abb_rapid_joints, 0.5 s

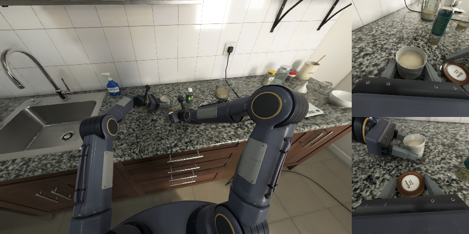R joints -6 30 4 108 5 -9 149, 606 -93 915, 76 34 -56, 41 -91 0, 71. L joints -11 68 -9 43 60 58 84, 722 -60 919, 27 -87 -41, -96 -29 0, 61. Torso joints 415. Camera 55 -15 1432, 70 -13 -70, -18 -98 0
T_ROB_R: MoveAbsJ [-5.9,30.4,3.6,108.0,5.3,-9.0,149.0], vmax, fine, tool0;
T_ROB_R: g_MoveTo 70.7;
T_ROB_L: MoveAbsJ [-10.9,67.7,-9.5,43.1,60.3,57.9,83.8], vmax, fine, tool0;
T_ROB_L: g_MoveTo 61.2;
Set_torso [414.7];

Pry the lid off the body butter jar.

T_ROB_R: MoveAbsJ [-6.0,30.4,3.6,108.0,5.3,-8.9,149.0], vmax, fine, tool0;
T_ROB_R: g_MoveTo 90.2;
T_ROB_L: MoveAbsJ [-10.9,67.6,-9.5,43.1,60.2,57.9,83.8], vmax, fine, tool0;
T_ROB_L: g_MoveTo 84.4;
